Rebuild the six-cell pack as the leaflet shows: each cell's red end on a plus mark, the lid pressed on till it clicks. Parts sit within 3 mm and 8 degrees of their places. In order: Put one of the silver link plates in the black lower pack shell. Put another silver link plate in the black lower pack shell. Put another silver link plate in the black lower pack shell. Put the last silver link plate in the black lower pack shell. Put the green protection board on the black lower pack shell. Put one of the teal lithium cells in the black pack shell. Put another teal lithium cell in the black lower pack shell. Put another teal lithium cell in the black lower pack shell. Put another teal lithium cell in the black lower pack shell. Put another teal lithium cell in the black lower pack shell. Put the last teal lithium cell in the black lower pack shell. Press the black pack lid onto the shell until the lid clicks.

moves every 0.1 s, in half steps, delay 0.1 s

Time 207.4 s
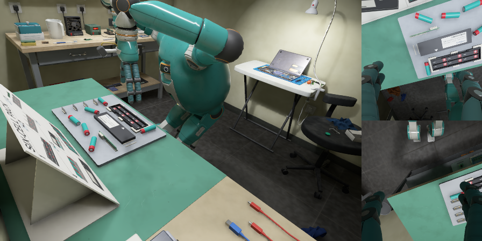C532 R433572523500600500542500409126t500425646i512574647m488574647e405526591 L466572411500600501457499590126t500575645i512426647m488426647e538534415

hold
B500501501
B500504502
B500508505
B499512508
B499517510
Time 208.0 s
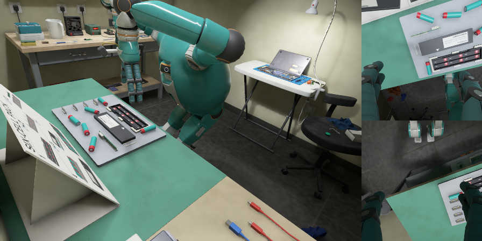C532 R434572521500600500542500409126t500425646i512574647m488574647e405526589 L467572409500600501457500590126t500575645i512426647m488426647e540534413

B499521512
B499524514
B499526516
B499529518
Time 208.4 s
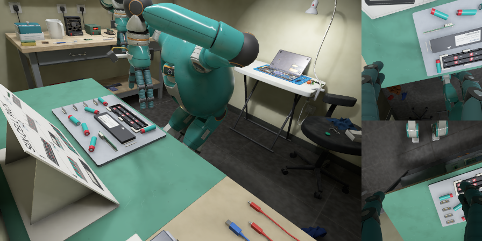C532 R439572511500600500546500411126t500425646i512574647m488574647e408526577 L477572400500600501453500589126t500575645i512426647m488426647e549534406

B498532519
B498534521
B498536522
B498537523
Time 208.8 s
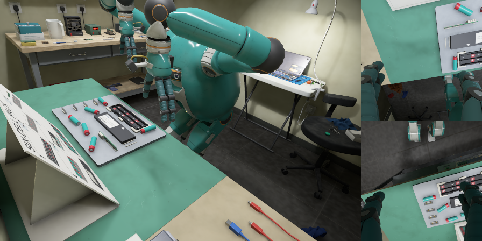C532 R448572494500600500551500414126t500425646i512574647m488574647e413526558 L492572385500600501448499586126t500575645i512426647m488426647e564534396

B498538523
B498538523
B498538523
B498538523
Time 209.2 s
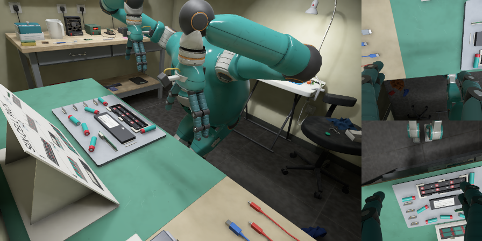C532 R460572475500600500556500417126t500425646i512574647m488574647e421526536 L512572369500600501443499582126t500575645i512426647m488426647e583534385

B498537523
B498536522
B498534521
B498531519
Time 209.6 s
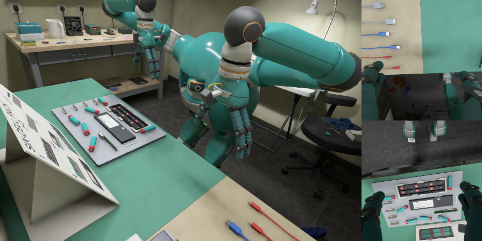C532 R474572456500600500562500422126t500425646i512574647m488574647e430526515 L532572355500600501437499578126t500575645i512426647m488426647e602534376

B499529517
B499526516
B499523514
B499519512
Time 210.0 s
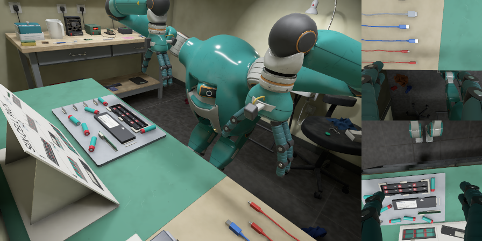C532 R485572443500600500566500425126t500425646i512574647m488574647e438526499 L549572345500600501433499574126t500575645i512426647m488426647e617534369

B499516510
B500512507
B500508505
hold
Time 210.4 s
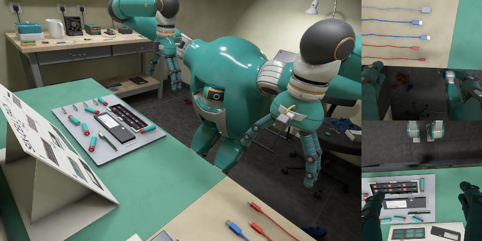C532 R492572435500600500568500427126t500425646i512574647m488574647e443526490 L559572339500600501431499572126t500575645i512426647m488426647e626534366

hold
hold
hold
hold
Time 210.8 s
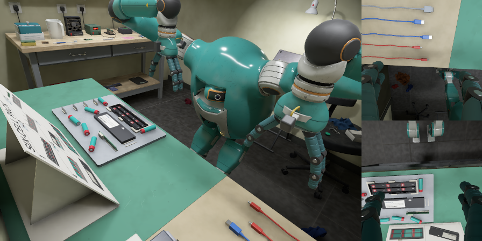C532 R492572435500600500569500427126t500425646i512574647m488574647e444526489 L560572339500600501431499572126t500575645i512426647m488426647e627534365

R489504501500494500500t500501500i500499500m500499500
R473510504500488500500t500510500i500490500m500490500
R454518506498480499500t500512500i500488500m500488500
R437526508498472499500t500511500i500489500m500489500
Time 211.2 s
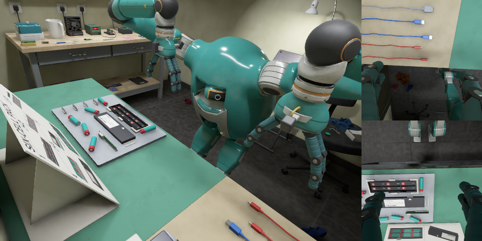C532 R490573435500600500572500430126t500428646i512571647m488571647e443527491 L560572339500600501430499572126t500575645i512426647m488426647e627534365

R426530509498466499500t500508499i500490499m500490499
R418532508498464499500t500506500i500489500m500489500
R414534510500462500500t500506500i500489500m500489500
R414536510500462500500t500506500i500488500m500488500e482532544
